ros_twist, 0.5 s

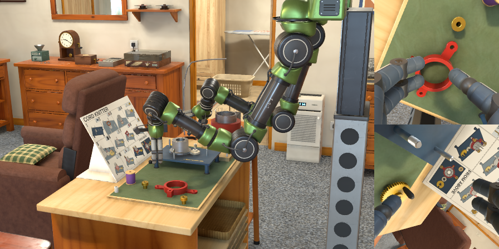R 616 -135 141, 73 15 -66, 44 64 63, 82, tips 0 -50 145, 12 49 147, -12 49 146. L 564 289 147, 0 0 -100, 42 -91 0, 27, tips 0 23 145, 12 -22 147, -12 -21 146. Base. Camera -162 1936 795, 33 -90 -28, -94 -34 -1

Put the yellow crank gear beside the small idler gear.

right_twist: {linear: {x: 0.069, y: -0.078, z: -0.049}, angular: {x: -1.24, y: 0.39, z: 1.49}}
right_gripper: {position: 0.082}
right_thumb: {thumb_x: 0.000, thumb_y: 0.000, thumb_z: 0.000}
right_index: {index_x: 0.000, index_y: 0.000, index_z: 0.000}
right_middle: {middle_x: 0.000, middle_y: 0.000, middle_z: 0.000}
left_twist: {linear: {x: 0.000, y: 0.000, z: 0.000}, angular: {x: 0.00, y: 0.00, z: 0.00}}
left_gripper: {position: 0.028}
left_thumb: {thumb_x: 0.000, thumb_y: 0.000, thumb_z: 0.000}
left_index: {index_x: 0.000, index_y: 0.000, index_z: 0.000}
left_middle: {middle_x: 0.000, middle_y: 0.000, middle_z: 0.000}
cmd_vel: {linear: {x: 0.000, y: 0.000}, angular: {z: 0.000}}
